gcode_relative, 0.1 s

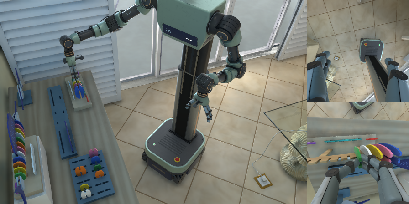R 471 -553 189, 10 17 -98, 47 86 20, 0, tips 0 -4 143, 12 13 147, -12 13 148. L 260 258 220, 0 0 -100, 0 -100 0, 126, tips 0 75 145, 12 -74 147, -12 -74 147. Base. Camera 1260 676 1375, -56 -41 -72, -62 79 3

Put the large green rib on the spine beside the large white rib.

G4 P0
